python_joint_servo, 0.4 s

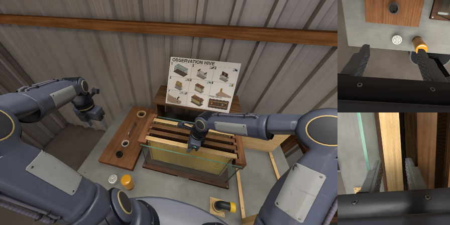R joints -4 42 28 104 -36 48 -36, 422 -1 281, 0 20 -98, 100 -1 0, 36. L joints 45 6 19 96 -21 70 -21, 362 451 401, 0 1 -100, 0 -100 -1, 74. Torso joints 574. Base. Camera 52 20 891, 69 16 -71, 23 -97 0
right.servo_j([-0.078, 0.727, 0.490, 1.822, -0.627, 0.829, -0.628])
right.gripper.move(0.036)
left.servo_j([0.792, 0.111, 0.324, 1.670, -0.374, 1.219, -0.371])
left.gripper.move(0.074)
torso.move(0.574)
base.move(0.000, 0.000, 0.000)

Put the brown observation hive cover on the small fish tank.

right.servo_j([-0.035, 0.555, 0.538, 1.815, -0.513, 0.974, -0.626])
left.servo_j([0.775, 0.329, 0.384, 1.588, -0.483, 1.108, -0.249])
left.gripper.move(0.056)
